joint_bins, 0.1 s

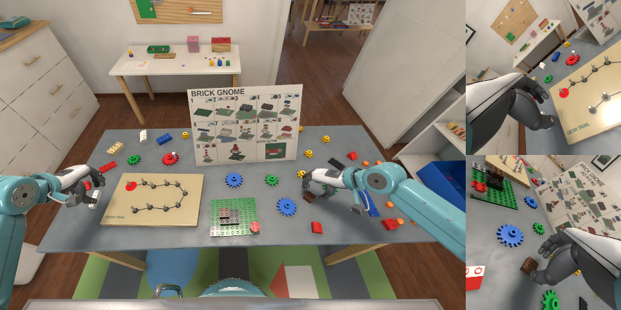R joints 16 52 -28 103 64 -50 -23, 435 -281 55, 0 0 -100, 71 70 0, 40, tips 15 19 125, 24 74 125, 7 74 126. L joints -7 29 21 127 30 -82 10, 389 401 143, 0 0 -100, -99 -14 0, 38, tips 15 -21 124, 24 -74 125, 6 -74 125. Torso joints 324. Base. Head 0 52. Camera 138 0 633, 62 0 -78, 0 -100 0

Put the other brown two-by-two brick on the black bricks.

128 125 127 124 127 130 126 105 128 128 128 128 128 128 128 128 128 128 128 128 128 128 128 128 101 128 128 128 128 128 128 128 128 128 128 128 128 128 128 128
